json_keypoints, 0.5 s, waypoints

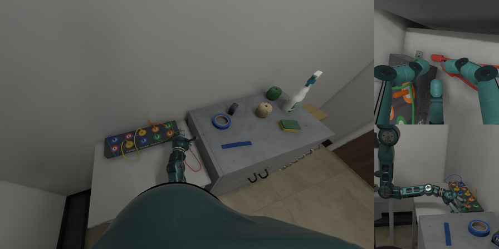R 516 -90 55, 69 -25 -68, -64 23 -73, 24, tips 0 -20 152, 18 10 152, -18 10 152. Base. Camera 103 -17 740, 59 -14 -79, -23 -97 0
{"arm": {"points": [434.0, -59.9, 137.0, 530.5, -95.1, 71.1, 501.9, -84.8, 38.7], "thumb": [0.0, -20.2, 152.1], "index": [17.9, 10.3, 152.5], "middle": [-17.9, 10.3, 152.1]}, "base": [0.0, 0.0, 0.000]}

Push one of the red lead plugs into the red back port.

{"arm": {"points": [426.3, -58.1, 132.5, 523.7, -92.1, 67.3, 494.8, -82.1, 34.4], "thumb": [0.0, -20.4, 152.1], "index": [18.0, 10.4, 152.4], "middle": [-18.1, 10.2, 152.1]}}
